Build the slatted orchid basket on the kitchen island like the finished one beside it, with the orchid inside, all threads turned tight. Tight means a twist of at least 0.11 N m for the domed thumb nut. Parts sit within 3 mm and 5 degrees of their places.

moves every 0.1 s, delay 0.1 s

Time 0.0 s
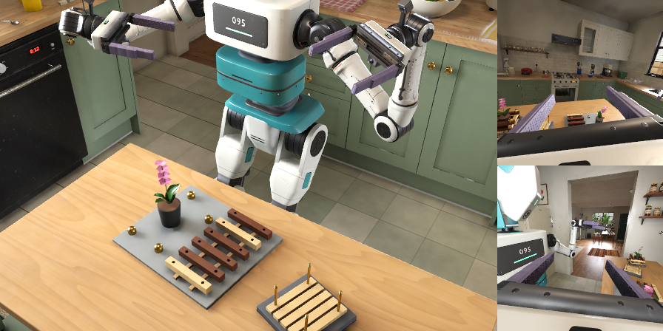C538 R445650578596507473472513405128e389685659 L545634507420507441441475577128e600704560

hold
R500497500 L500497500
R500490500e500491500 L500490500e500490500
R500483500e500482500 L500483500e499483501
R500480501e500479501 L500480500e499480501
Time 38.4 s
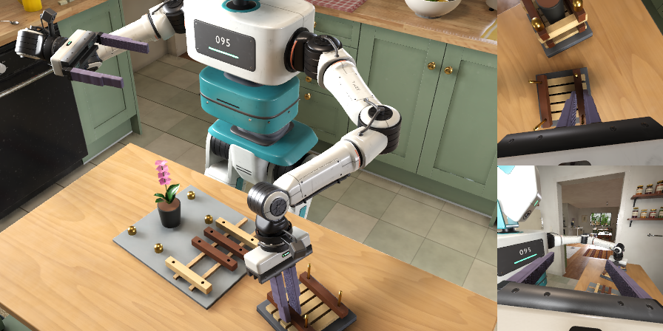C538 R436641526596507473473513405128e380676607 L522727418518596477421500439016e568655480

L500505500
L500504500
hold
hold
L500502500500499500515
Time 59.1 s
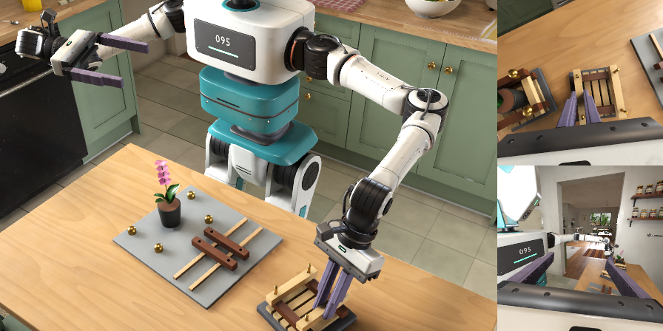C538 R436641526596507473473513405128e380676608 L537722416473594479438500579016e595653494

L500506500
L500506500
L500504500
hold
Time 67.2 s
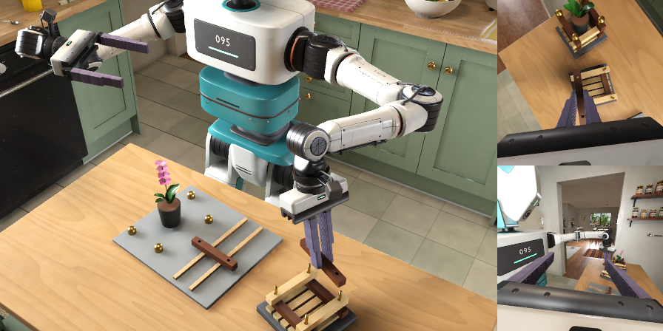C538 R436641526596507473473513405128e380676608 L539707433517596477419500442016e590649490

L503516498499495500500
L500509500
hold
hold
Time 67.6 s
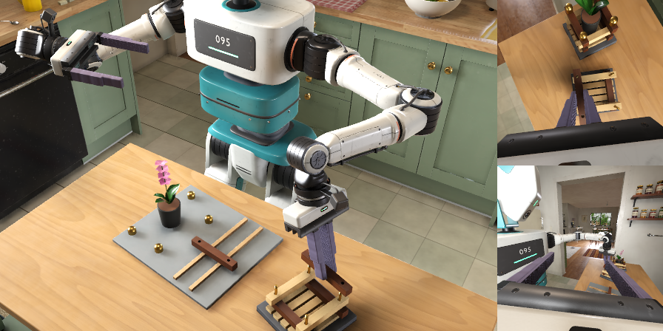C538 R436641526596507473473513405128e380676608 L540711432518596477421500438016e590650490

L500500500
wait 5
L500501500
L499502500
L499503500
hold
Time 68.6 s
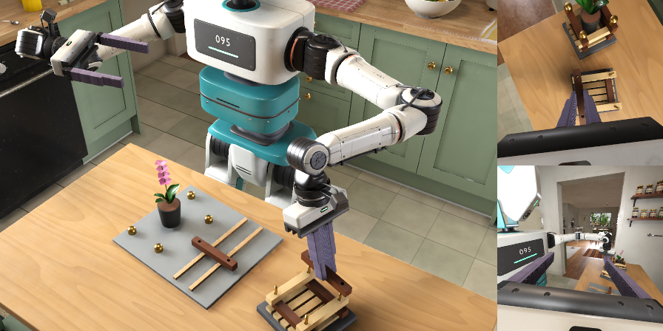C538 R436641526596507473473513405128e380676608 L540712432518596477421500438016e590650490

L500503500
L500504500
L500506500
L500506500
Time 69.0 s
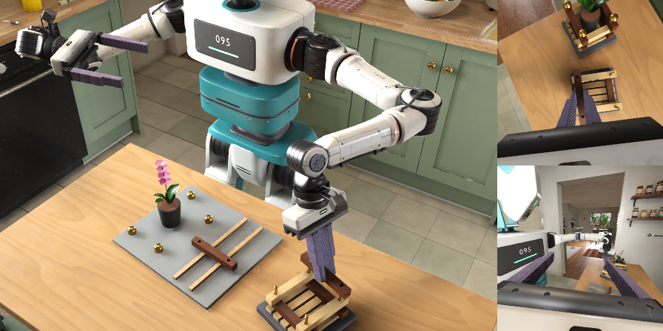C538 R436641526596507473473513405128e380676608 L540713432518596477421500438016e590651490

L500506500
L500505500
L500505500e500498499
L500505500e500498499
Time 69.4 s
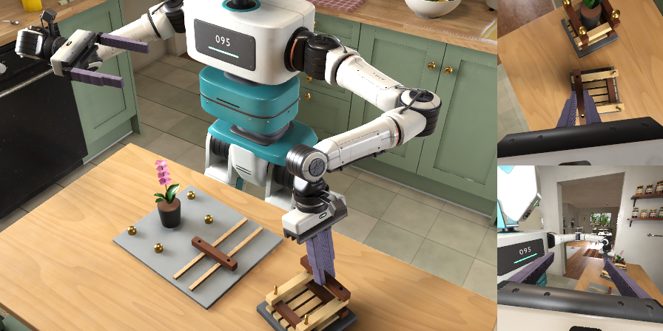C538 R436641526596507473473513405128e380676608 L540716432518596477421500438016e590651490

L500505500e500500499
L500506500e500502499
L500506500
L500506500
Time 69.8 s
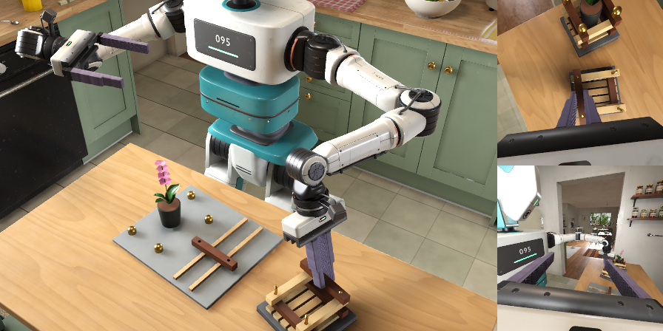C538 R436641526596507473473513405128e380676608 L540719432518596477421500438016e590651490

L501505500
hold
hold
L500502500500500500515
